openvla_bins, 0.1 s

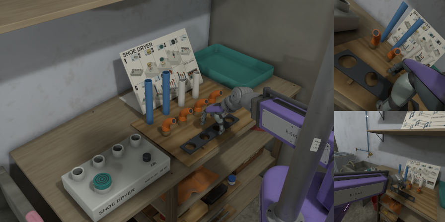R 187 66 1354, 0 81 59, -68 -43 59, 78, tips 15 1 122, 24 94 122, 6 94 123, -9 32 78, -18 32 70. Base. Camera 918, 0 -80 -60

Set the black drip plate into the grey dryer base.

128 132 131 128 128 128 197 128 130 128 128 120 129 128 125 128 128 128 128 128 128 128 128 128 128
